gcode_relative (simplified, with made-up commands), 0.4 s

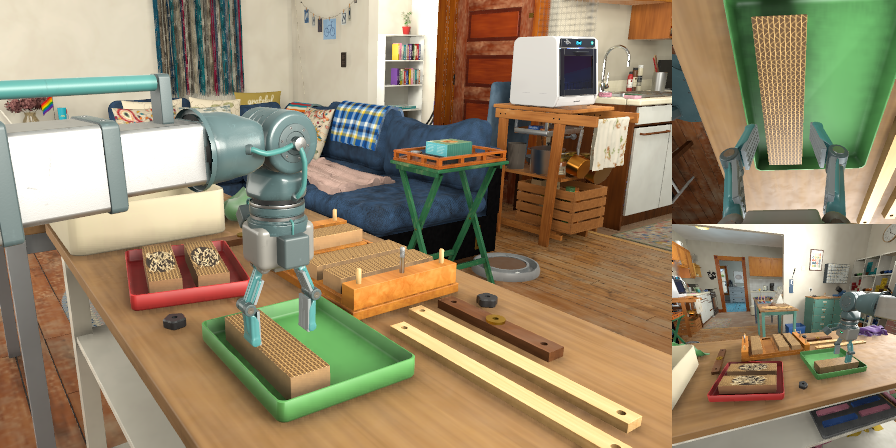R 640 83 864, 0 0 -100, 100 -1 0, 62. Camera 332 -503 1179, 53 80 -27, 83 -55 0

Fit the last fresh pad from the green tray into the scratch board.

G91 G1 X0.2 Y20.0 Z-22.4
